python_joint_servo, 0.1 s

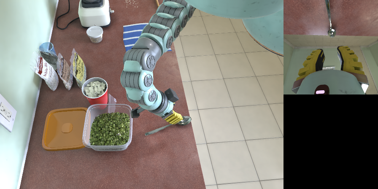R joints -61 27 -20 1 19 -38 46, 154 365 138, -29 -49 -82, 86 -50 -1, 36. Torso joints 746. Camera -25 715 802, 37 -42 -83, -76 -65 -2
arm.servo_j([-1.070, 0.474, -0.348, 0.025, 0.339, -0.667, 0.808])
arm.gripper.move(0.036)
torso.move(0.746)

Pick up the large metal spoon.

arm.servo_j([-1.061, 0.476, -0.354, 0.026, 0.344, -0.670, 0.815])
arm.gripper.move(0.034)
torso.move(0.725)
